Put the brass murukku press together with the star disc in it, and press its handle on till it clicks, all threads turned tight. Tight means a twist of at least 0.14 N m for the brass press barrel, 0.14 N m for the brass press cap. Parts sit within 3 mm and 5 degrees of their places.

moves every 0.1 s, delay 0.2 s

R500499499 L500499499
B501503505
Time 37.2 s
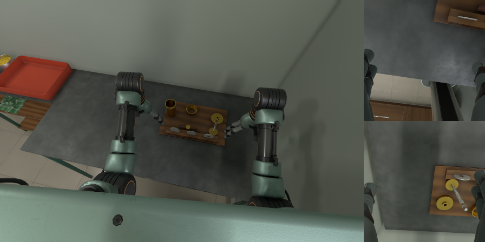C560 R566660327500600500400500509126t500425646i512574647m488574647e558626251 L462660343500600500600500492126t500575645i512426647m488426647e456623266

B504511518
B507521536
B509531551
B511538562
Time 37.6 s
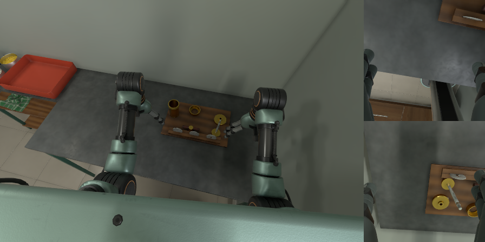C560 R565660327500600500400500509126t500425646i512574647m488574647e557626252 L461659343499600500600501492126t500575645i512426647m488426647e454623267

B512541567
B512539565
B510535559
B508527547
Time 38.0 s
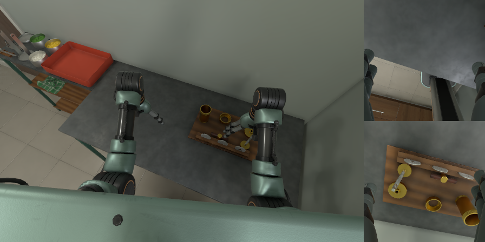C560 R565660327500600500400500509126t500425646i512574647m488574647e558625251 L462660343500600500600500492126t500575645i512426647m488426647e456623266

B505517530
hold
hold
hold
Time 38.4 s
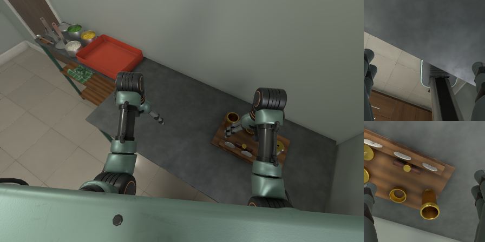C560 R567659326501600500400501509126t500425646i512574647m488574647e561625250 L463660342501600500600499492126t500575645i512426647m488426647e459623266

hold
hold
hold
hold
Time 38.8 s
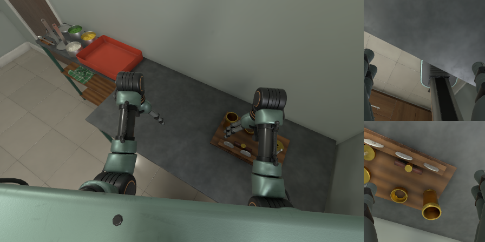C560 R565660327500600500400500509126t500425646i512574647m488574647e557626251 L462659343500600500600500492126t500575645i512426647m488426647e455623267

hold
hold
hold
R501500499500499500500t500501500i500499500m500499500
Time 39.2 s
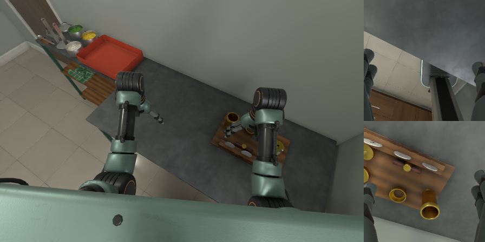C560 R566660327500600500400500509126t500425646i512574647m488574647e559625251 L462660343500600500600500492126t500575645i512426647m488426647e457623266

R505504497500495499500t500509500i500491500m500491500
R509508495499490498500t500512500i500488500m500488500
R512510493498488498500t500511500i500489500m500489500
R513511493498487498500t500508499i500490499m500490499
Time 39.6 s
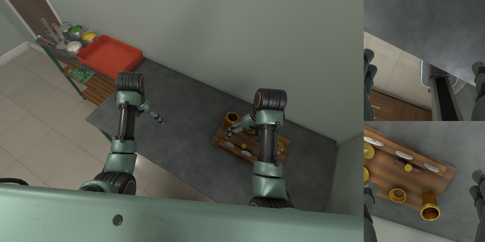C560 R567660326501600500400501506126t500428646i512571647m488571647e559626251 L462660343500600500600500492126t500575645i512426647m488426647e456623266

R513511492499487498500t500507500i500489500m500489500
R513511493499487498500t500506500i500489500m500489500
R512511493498487499500t500506500i500488500m500488500
R512511494498488499500t500507500i500489500m500489500
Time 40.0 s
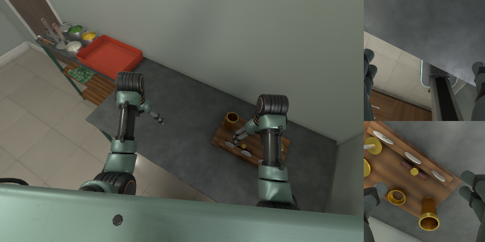C560 R572666323504600498401504485096t500442646i512554647m488554647e563626248 L462660343500600500600500492126t500575645i512426647m488426647e456623266

R513511493498488498500t500508500i500489500m500489500
R513510493498488498500t500508500i500488500m500488500
R512510493498487499500t500509500i500488500m500488500
R512510493498487499500t500509500i500488500m500488500
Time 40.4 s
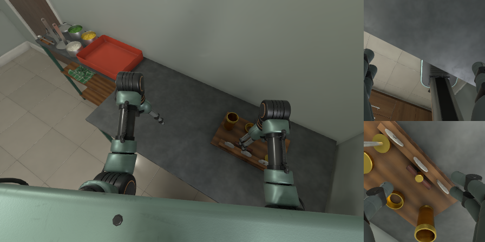C560 R578671321507600495406505467074t500450646i512541647m488541647e567626246 L462660343500600500600500492126t500575645i512426647m488426647e456623266

R513511493498487498500t500509500i500488500m500488500
R512511494498488498500t500510500i500488500m500488500
R512511494498488499500t500512500i500494500m500494500
R512511493498488499500t500512500i500494500m500494500
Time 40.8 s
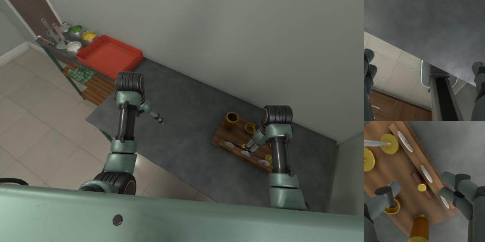C560 R583676319510599494414505450050t500460646i512527647m488527647e571626244 L462660343500600500600500492126t500575645i512426647m488426647e456623266

R512510493498487499500t500513500i500496500m500496500
R512510493497487499500t500503499i500496499m500496499
R512511493497488499500t500512496i500489497m500489497
R512511494497488499500t500503500i500499500m500499500
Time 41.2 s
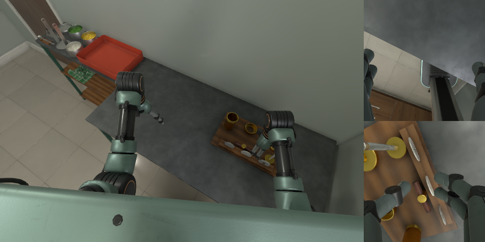C560 R589681316512599492424504435028t500474646i512520647m488520647e574626241 L462660343500600500600500492126t500575645i512426647m488426647e456623266

R513511494497487499500t500511497i500494498m500494498
R512510493497487499500t500499501i500504501m500504501
R512510493497488499500t500499501
R511509494498489499500t500497502
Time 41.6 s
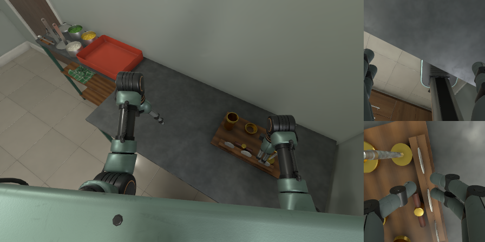C560 R594686314515598490437502422015t500482644i512515645m488515645e577626240 L462660343500600500600500492126t500575645i512426647m488426647e456623266

R507505496499493499500
hold
R499499499500500500500
hold
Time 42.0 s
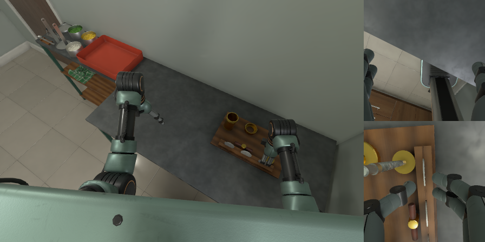C560 R598689312518598489448500415021t500480645i512518646m488518646e579626239 L462660343500600500600500492126t500575645i512426647m488426647e456623266

R499500500t500504500i500497500m500497500
R500506499t500505500i500496500m500496500
R501513498t500505500i500496500m500496500
R502519497t500505500i500496500m500496500
R502519498t500505500i500496500m500496500
R502516498t500505500i500496500m500496500
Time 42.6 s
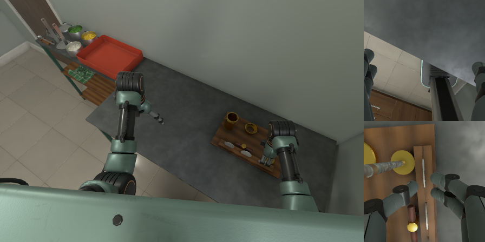C560 R598691312517598489448500415015t500483645i512516646m488516646e579626239 L462660343500600500600500492126t500575645i512426647m488426647e456623266

R501511498t500505500i500496500m500496500
Rt500505500i500496500m500496500
Rt500505500i500496500m500496500
R500499499i500495500m500495500
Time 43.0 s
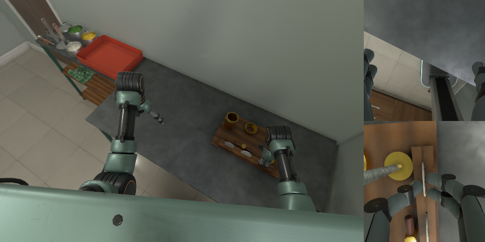C560 R599699311517598489448500415005t500489645i512512646m488512646e578626240 L462660343500600500600500492126t500575645i512426647m488426647e456623266

Rt500501500i500499500m500499500
Rt500507497i500496498m500496498
Rt500513493i500492496m500492496
Rt500516491i500488494m500488494
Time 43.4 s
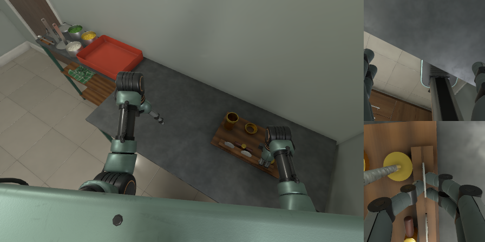C560 R599699311517598489448500415000t500492646i512508647m488508647e578626240 L462660343500600500600500492126t500575645i512426647m488426647e456623266

hold
Rt500515492
R499498499i500488495m500488495
hold
hold
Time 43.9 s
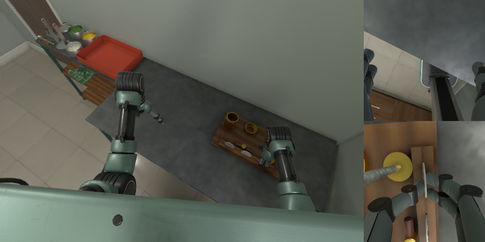C560 R599699311517598489448500415000t500494645i512508646m488508646e578626240 L462660343500600500600500492126t500575645i512426647m488426647e456623266

hold
R500493499
R500487500501501500500
R500484505504507502500
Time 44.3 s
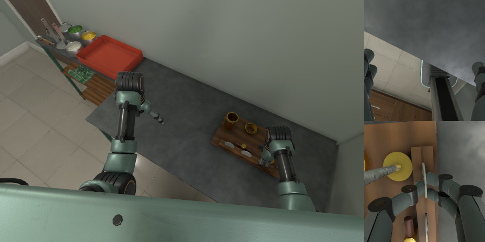C560 R599699311518598489448500415000t500494645i512508646m488508646e578626240 L462660343500600500600500492126t500575645i512426647m488426647e456623266

R499484511508515504500
R499488519513524507500
R499493524515531510500
R499495527515535513500
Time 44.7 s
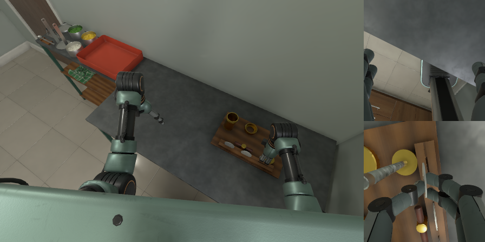C560 R599693315513599495436504423000t500494645i512508646m488508646e581625239 L462660343500600500600500492126t500575645i512426647m488426647e456623266

R499496527515536515500
R499497527514536517500
R499497526512535518500
R499498527510535520500
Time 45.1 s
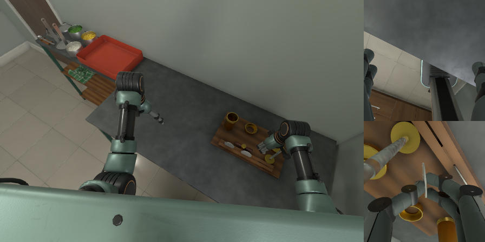C560 R598692325498599512409503459000t500494645i512508646m488508646e588623240 L462660343500600500600500492126t500575645i512426647m488426647e456623266

R499500528508535522500
R498502527507533524500
R499503527506532526500
R499504526504530527500
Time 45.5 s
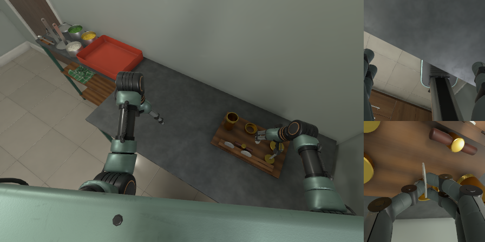C560 R597692339479592534405473514000t500494645i512508646m488508646e593621243 L462660343500600500600500492126t500575645i512426647m488426647e456623266

R499503526503529527500
R498503522502524524500
R498502518501519521500
R498501513500513516500
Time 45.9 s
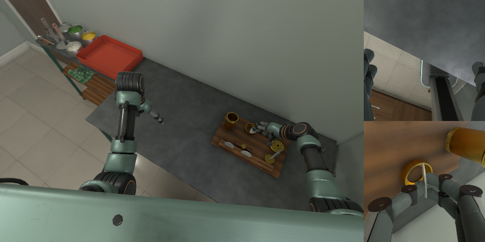C560 R597693350466580549431443544000t500494645i512508646m488508646e594619249 L462660343500600500600500492126t500575645i512426647m488426647e456623266

R499500509500509511500
R499499504500505506500
hold
hold
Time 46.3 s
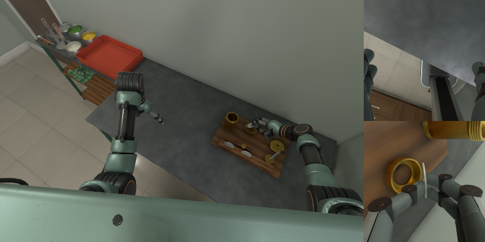C560 R597694356459570558458429556000t500494645i512508646m488508646e593617256 L462660343500600500600500492126t500575645i512426647m488426647e456623266

hold
R499499499
R499503499
R500509499
R501513499
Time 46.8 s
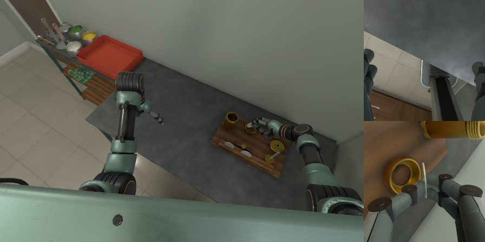C560 R596694357458570559460428557000t500494645i512508646m488508646e593617257 L462660343500600500600500492126t500575645i512426647m488426647e456623266

R500513500
R499511499
R499506499t500514493i500487494m500487494
R500502499
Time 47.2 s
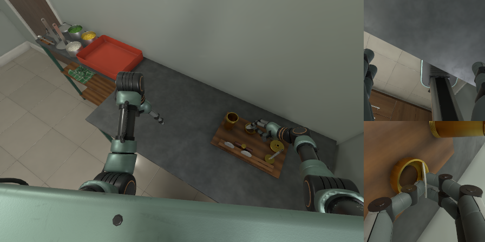C560 R597699357458569559460428557000t500494645i512508646m488508646e592615262 L462660343500600500600500492126t500575645i512426647m488426647e456623266

hold
hold
hold
hold
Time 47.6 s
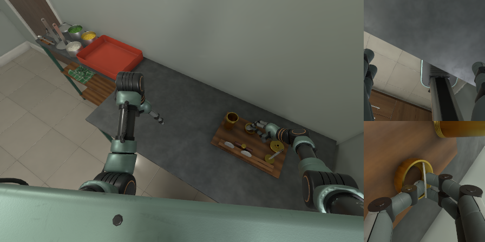C560 R597702357458569559460428557000t500494645i512508646m488508646e592614265 L462660343500600500600500492126t500575645i512426647m488426647e456623266

hold
hold
R498498498
hold
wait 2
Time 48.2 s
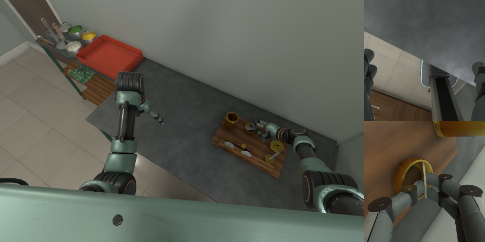C560 R597702357458569559460428557000t500494645i512508646m488508646e592614264 L462660343500600500600500492126t500575645i512426647m488426647e456623266

Rt500507497i500494498m500494498
R500498498t500500501i500499500m500499500
Rt500499500i500501500m500501500
R501498497t500498500i500503500m500503500
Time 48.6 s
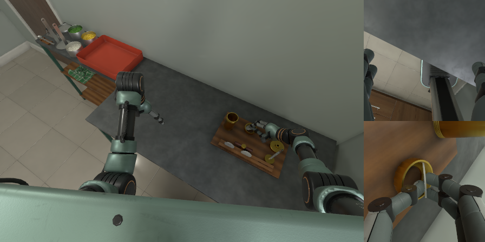C560 R597701356458570559460428557000t500494645i512508646m488508646e592614264 L462660343500600500600500492126t500575645i512426647m488426647e456623266

R502496496t500497499i500504500m500504500
R504495493t500493499i500505499m500505499
R506494489i500503500m500503500
R508493486t500496500
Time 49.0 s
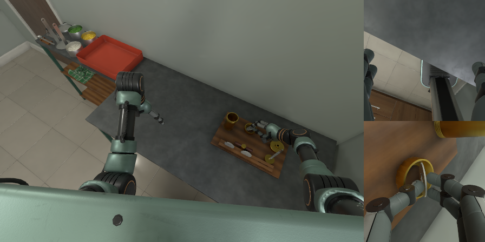C560 R598701355458570558460428557004t500490646i512511647m488511647e592615263 L462660343500600500600500492126t500575645i512426647m488426647e456623266

R510492484
R511492483
R506494488
R502497495
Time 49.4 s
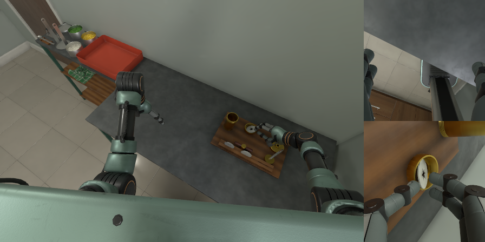C560 R602699350458570558460428557011t500485645i512514647m488514647e595616255 L462660343500600500600500492126t500575645i512426647m488426647e456623266

hold
hold
hold
hold
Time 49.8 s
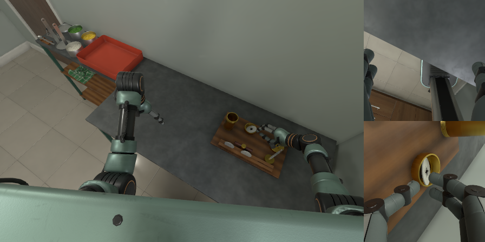C560 R603698348458570558460428557011t500485645i512514647m488514647e597617252 L462660343500600500600500492126t500575645i512426647m488426647e456623266

R495496505496500497500
R491495511491500494500
R489495516489500492500
R490497516489500491500
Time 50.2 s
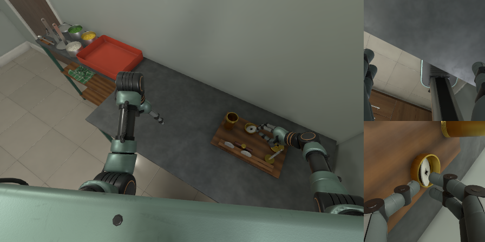C560 R602697350460573556458431559011t500485645i512514647m488514647e596617252 L462659343500600500600500492126t500575645i512426647m488426647e456623267

R491499514490500492500
R493501510491500493500
R495503505
R497503501498500499500
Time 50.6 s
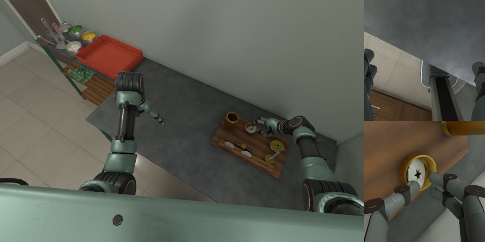C560 R599697355468583545452445568011t500485645i512514647m488514647e592616260 L462660343500600500600500492126t500575645i512426647m488426647e456623266

R499503499
R499503499
R499503499
R499503499
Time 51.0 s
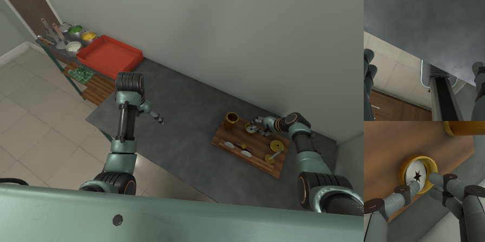C560 R597699357471586541450450571011t500485645i512514647m488514647e590615264 L462660343500600500600500492126t500575645i512426647m488426647e456623266

R499502500
R498502501
R498501501
R498501500t500499500
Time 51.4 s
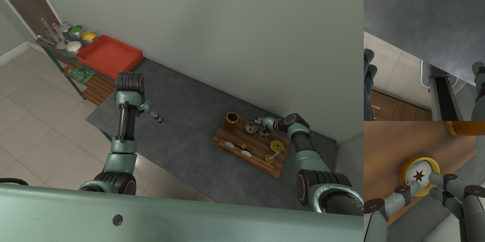C560 R597701357471586541450450571011t500486645i512514647m488514647e589615266 L462660343500600500600500492126t500575645i512426647m488426647e456623266

hold
hold
hold
R499492498500499499500t500492500i500509500m500509500
R498484499500498498500t500483500i500517500m500517500
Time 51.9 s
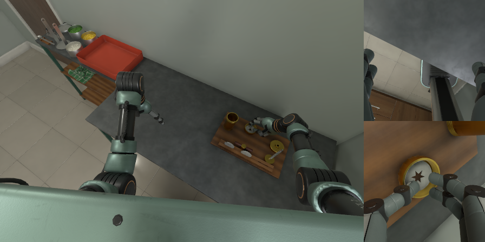C560 R597702357471586541450450571012t500485645i512514647m488514647e589614267 L462660343500600500600500492126t500575645i512426647m488426647e456623266

R496476500499493494500t500476500i500524500m500524500
R493470501498488491500t500476500i500525500m500525500
R490464502497482487500
R487462503496479486500
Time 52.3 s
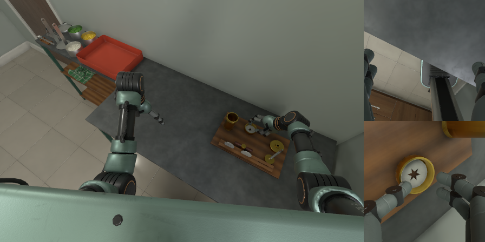C560 R596696357472588539445452568040t500470646i512528647m488528647e589616264 L462660343500600500600500492126t500575645i512426647m488426647e456623266

R484464504495477485500
R480468504494476486500
R474477505493475487500
R468485507493475488500
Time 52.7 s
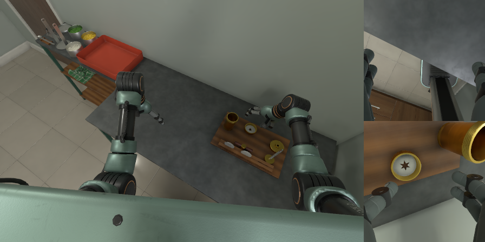C560 R592682358481594527420469551073t500455645i512545647m488545647e586616265 L462660343500600500600500492126t500575645i512426647m488426647e456623266

R463492508493475489500
R462496508492477490500
R466498507493480492500
R471499506494483494500
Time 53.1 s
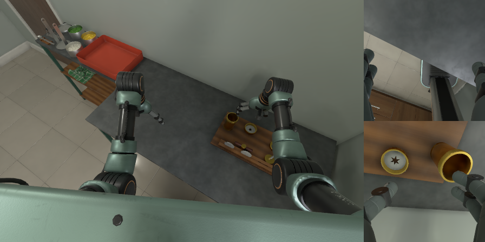C560 R580675361491599513403488520073t500454645i512545647m488545647e574614274 L462660343500600500600500492126t500575645i512426647m488426647e456623266

R479500503495487495500
R485499501496491497500
R492498500
R498498499500499500500
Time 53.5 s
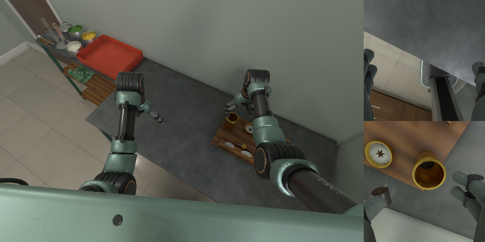C560 R568675363499600502400499495074t500454645i512545647m488545647e563609283 L462660342500600500600500492126t500575645i512426647m488426647e456623266

hold
hold
hold
hold
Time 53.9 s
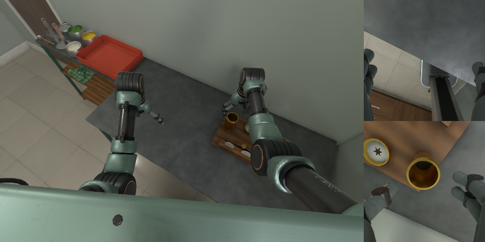C560 R566675364500600500400500491074t500454645i512545647m488545647e562608284 L462660342500600500600500492126t500575645i512426647m488426647e456623266

R500500499
R501500499
hold
hold
hold
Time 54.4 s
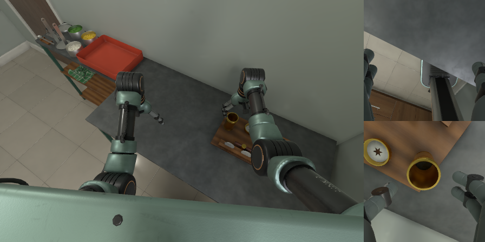C560 R566675364500600500400500491074t500454645i512545647m488545647e562608284 L462660342500600500600500492126t500575645i512426647m488426647e456623266

R500507499t500505500i500495500m500495500
R500515499
R500520499t500505500i500495500m500495500
R500520499t500505500i500495500m500495500
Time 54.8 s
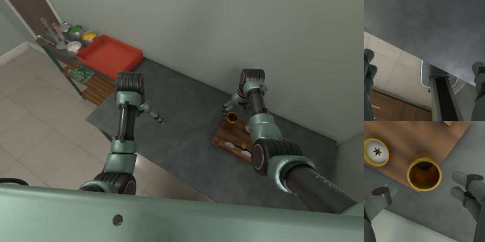C560 R566678364500600500400500491070t500456645i512543647m488543647e562608284 L462660342500600500600500492126t500575645i512426647m488426647e456623266

R500517499t500505500i500495500m500495500
R499511499t500505500i500495500m500495500
R499505498t500505500i500495500m500495500
Rt500501500i500495500m500495500
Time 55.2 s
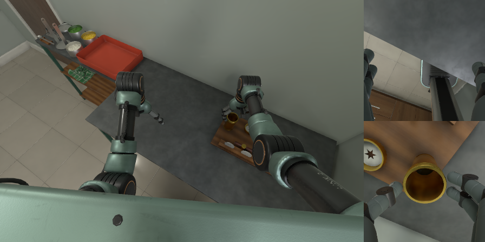C560 R566686364500600500400500491058t500462645i512537647m488537647e562606286 L462660342500600500600500492126t500575645i512426647m488426647e456623266

Rt500499500i500499500m500495500
Rt500507499i500495499m500495499
Rt500521495i500486497m500487497
Rt500532489i500477494m500478494
R501498499t500534488i500475493m500476493
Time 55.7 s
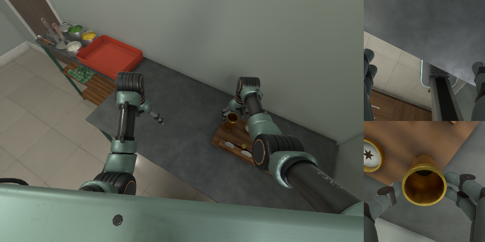C560 R566686364500600500400500491055t500462646i512535647m488534647e562606287 L462660342500600500600500492126t500575645i512426647m488426647e456623266

R502493499500498500500i500474493m500474493
R504487498500495500500
R511483497500487500500
R519482495500479500500
